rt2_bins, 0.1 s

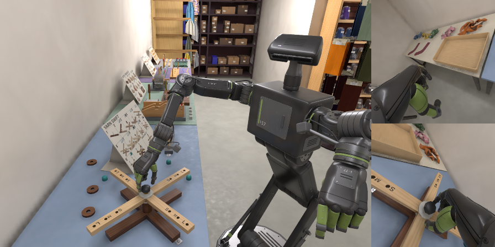R 623 -128 143, 0 1 -100, 96 29 1, 29, tips 16 19 124, 15 83 126, 6 43 74, -10 40 66, -21 39 59. L 442 440 372, 0 -1 -100, -90 -43 0, 38, tips 15 -11 114, 15 -83 115, 6 -43 74, -10 -40 66, -21 -39 59. Base. Camera 880 614 772, -46 -79 -42, -87 50 1

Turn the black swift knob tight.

0 136 128 128 128 128 129 195 128 128 128 128 127 127 128 128 128 128 128 128 128 128 128 128 127 129 128 128 128 154 128 128 128 128 128 128 128 128 128 128 128 128 128 128 128 128 128 128
